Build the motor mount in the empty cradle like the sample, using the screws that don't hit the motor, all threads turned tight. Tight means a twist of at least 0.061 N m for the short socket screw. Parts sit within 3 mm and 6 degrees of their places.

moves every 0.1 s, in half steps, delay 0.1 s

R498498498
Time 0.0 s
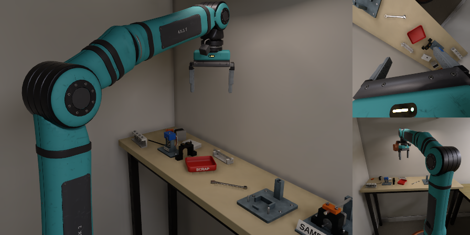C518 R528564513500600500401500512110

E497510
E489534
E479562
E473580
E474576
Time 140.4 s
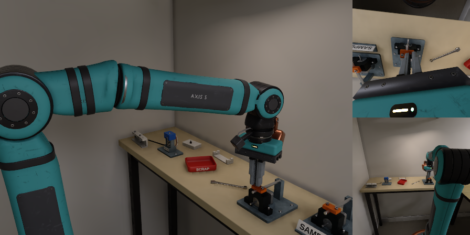C518 R553613450500600500433500574006

R496498499500628500500
R497498498500628500500
R496498499500606500500
R498498500500566500500
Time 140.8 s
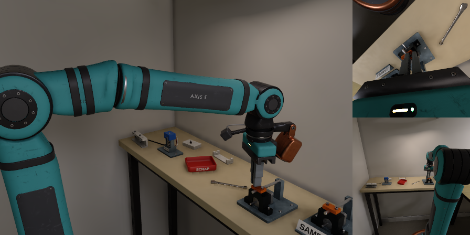C518 R553613450500600500499500600006

hold
hold
hold
hold
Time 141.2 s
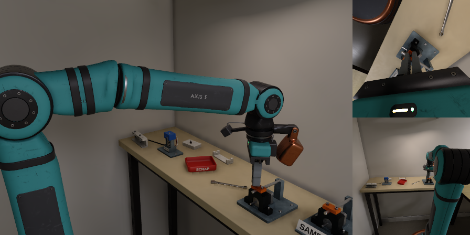C518 R553613451500600500511500599006

R498498498500514500500
R498498498500530500500
R498498498500542500500
R498498498502546500500
R498498499500546500500
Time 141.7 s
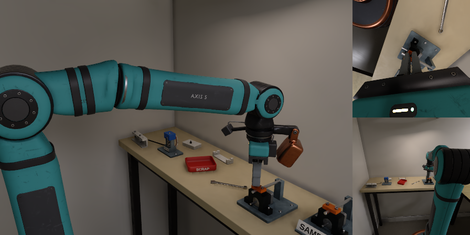C518 R553613451500600500527500596006

R497498499500546500500
R497498499500544500500
R497498499500544500500
R496498497500546500500
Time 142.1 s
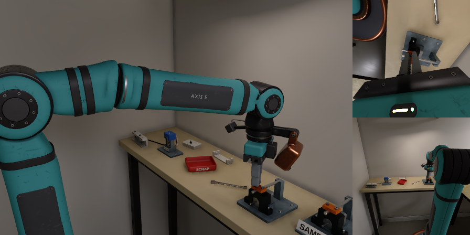C518 R553613451500600500549500587006

R496498498500546500500
R496498498500546500500
R497498500500546500500
R499498499500546500500
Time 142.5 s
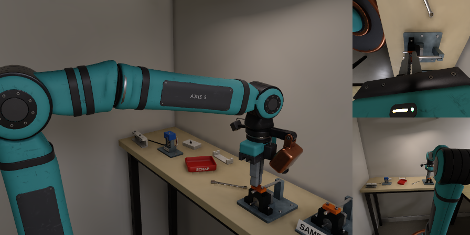C518 R553613450500600500572500569006

R499498499500544500500
R498498499500536500500
R498498499500494500500
hold
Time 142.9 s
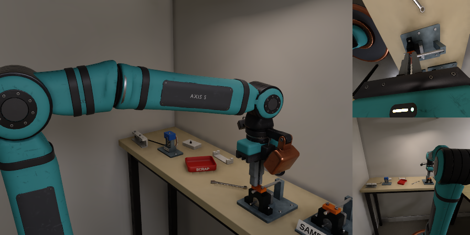C518 R553613451500600500586500552006

hold
hold
hold
R497498498500500500510
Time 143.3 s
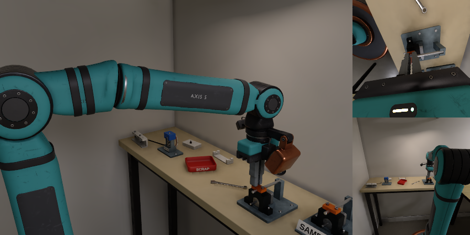C518 R553613451500600500581500558006

R497498498500500500505
hold
R498496499
hold
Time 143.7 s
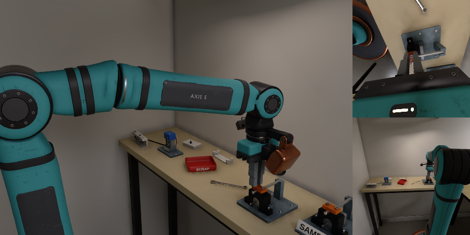C518 R553613450500600500581500558011

R498488499
R500482497
R504482488
R511488478
R515496472
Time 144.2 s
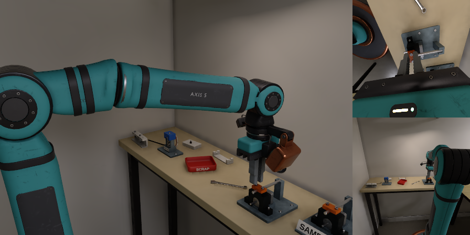C518 R553611450500600500581500558011

R517500473501492498500
R512500479501454498500
R505498489500410500500
R499498494500378500500
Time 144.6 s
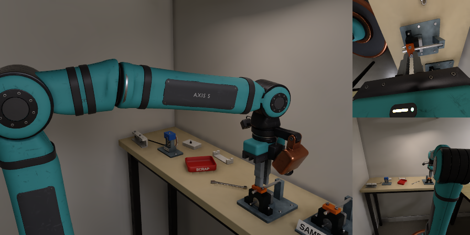C518 R556611446500600500573499568011

R497498497500364500500
R498498497500360500500
R497496499499360498500
R498498498500360498500
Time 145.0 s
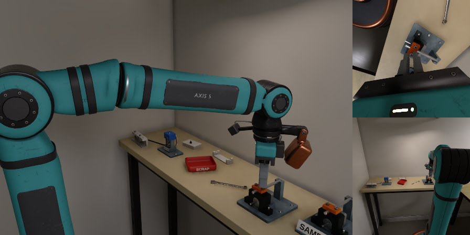C518 R556611446500600500505500600011

R498498500500360498500
R499498498500360500500
R498498499500360500500
R498496499500360500500
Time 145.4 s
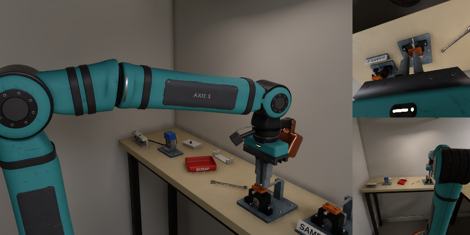C518 R556611446501600500438500579011

R497496497500360500500
R496496497500360500500
R498500499500368500500
R498506498500404500500
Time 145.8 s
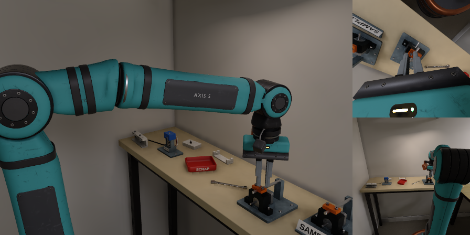C518 R556611446500600500400500499011

R498512498
R499512498
hold
R498500499500500500500
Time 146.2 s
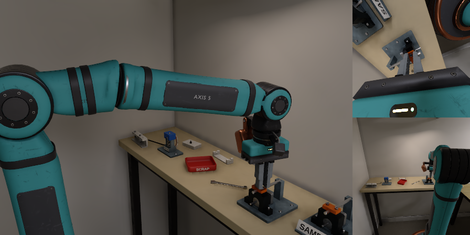C518 R556613446500600500405500468011

R498498499500508500489
R498498499500544500500
R498498499500588500500
R499498498500622500500
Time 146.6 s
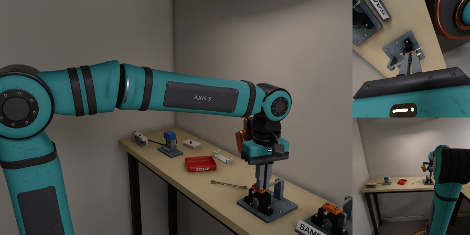C518 R556613446500600500402500479006

R498498498500636500500
R498498498502638500500
R498498499502638499500
R497498499502638499500
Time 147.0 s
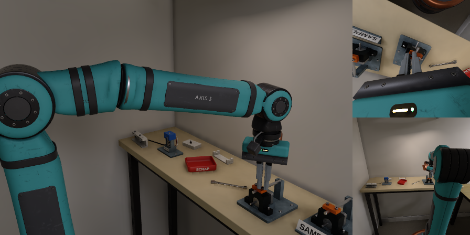C518 R556613446500600500411500545006

R499498498500638500500
R498498499500638500500
R498498499500632500500
R496498499500594500500
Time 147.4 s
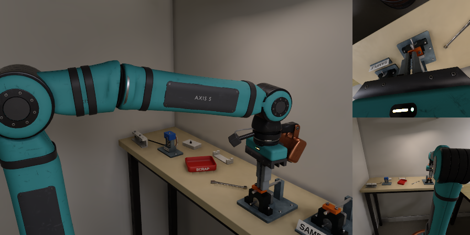C518 R556613446500600500480500598006

R496498498500550500500
R498498498500516500500
hold
hold
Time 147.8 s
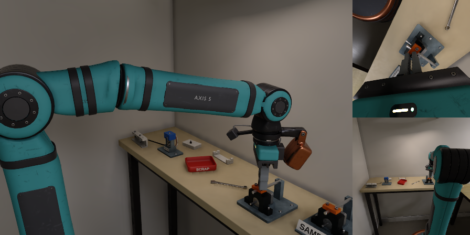C518 R556613446500600500511500599006

hold
R498498498500514500500
R498498498500530500500
R498498498500542500500
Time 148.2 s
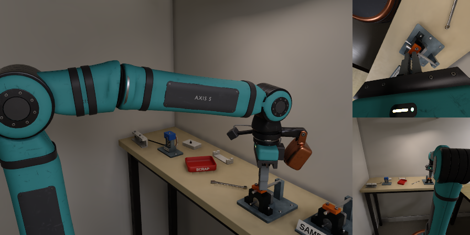C518 R556613446500600500518500598006

R498498498500546500500
R498498499500546500500
R497498499500548500500
R497498499500548500500
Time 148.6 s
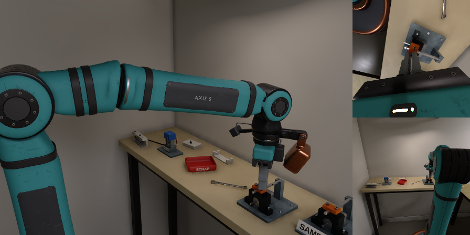C518 R556613446500600500540500592006

R497498499500546500500
R499498498500546500500
R499498498500544500500
R499498498500536500500
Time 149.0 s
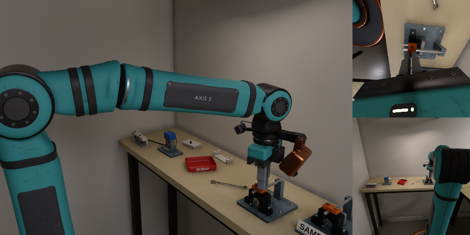C518 R556613446500600500563500577006

R497498497500528500500
R497498497500520500500
R499498499500496500500
hold
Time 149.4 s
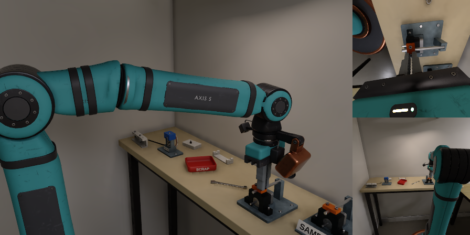C518 R556613446500600500574500567006

hold
hold
hold
R497498497500498500510
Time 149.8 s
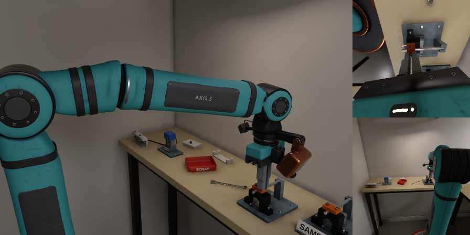C518 R556613446500600500571500570006

R497498497500498500505
hold
hold
R497492500
R497480500501500499500
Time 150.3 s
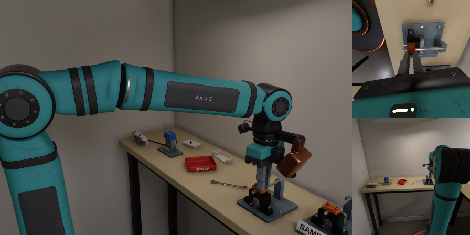C518 R556613446500600500571500571011

R492464500503500492500
R479448499509500477500
R465440499514500460500
R453436498518498448500
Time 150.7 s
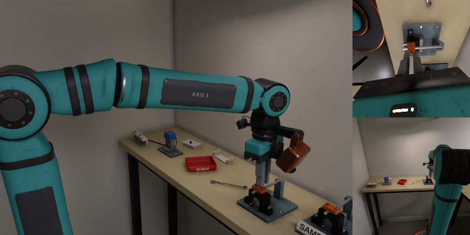C518 R556609446504600501571496571011

R449440500521494442540
R452446499519492445540
R460454499515492452540
R470464500513494464523
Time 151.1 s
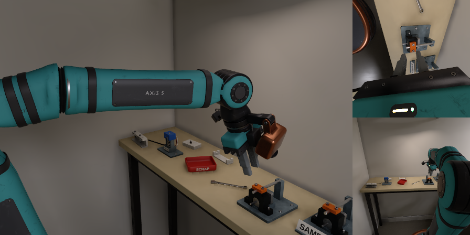C518 R548599446533593513563468570036

R479474500509496477500
R489486499506498488500
hold
hold
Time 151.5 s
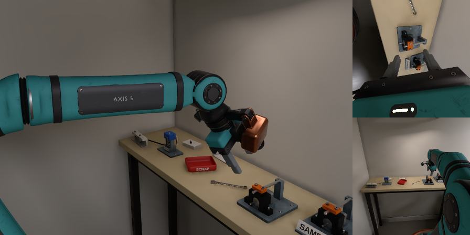C518 R543594446548585519554454570059

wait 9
R502500499
hold
hold
R500498497
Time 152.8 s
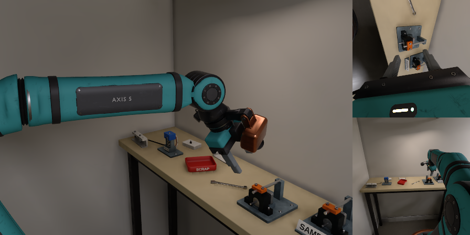C518 R544594446548585519554453570059

hold
hold
hold
hold
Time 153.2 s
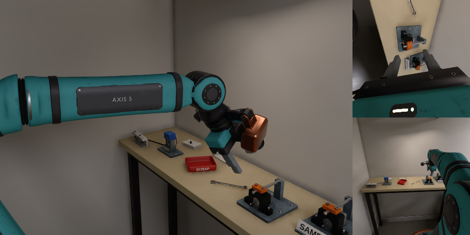C518 R544594446549585519554453570059

hold
hold
hold
hold
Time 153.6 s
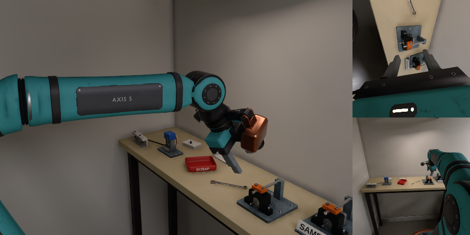C518 R544594446549585519554453570059

done
